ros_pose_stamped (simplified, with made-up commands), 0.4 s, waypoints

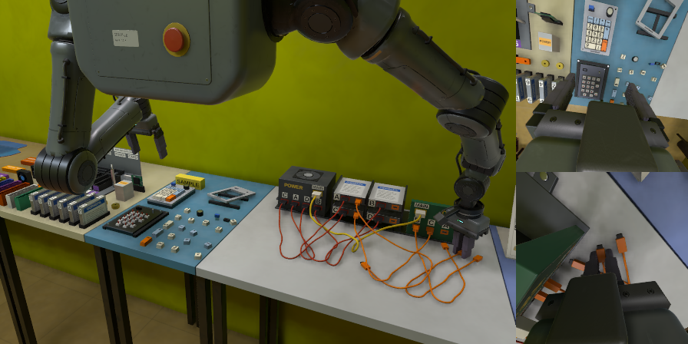R 469 -566 14, 11 -8 -99, -62 -79 0, 16. L 305 350 223, 26 0 -97, 0 -100 0, 94. Base. Camera -579 -399 593, 85 37 -36, 40 -92 1
right_pose: {position: {x: 0.4687, y: -0.5661, z: 0.0139}, orientation: {x: 0.943, y: -0.326, z: 0.066, w: 0.021}}
right_gripper: {position: 0.0156}
left_pose: {position: {x: 0.3046, y: 0.3498, z: 0.2233}, orientation: {x: 0.992, y: -0.002, z: 0.130, w: 0.001}}
left_gripper: {position: 0.0940}
base: {forward: 0.0000, left: 0.0000, turn_left: 0.000}

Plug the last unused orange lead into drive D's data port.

right_pose: {position: {x: 0.4693, y: -0.5662, z: 0.0174}, orientation: {x: 0.943, y: -0.326, z: 0.066, w: 0.022}}
right_gripper: {position: 0.0004}
left_pose: {position: {x: 0.3047, y: 0.3499, z: 0.2234}, orientation: {x: 0.991, y: -0.002, z: 0.130, w: 0.001}}
base: {forward: 0.0000, left: -0.0001, turn_left: 0.000}
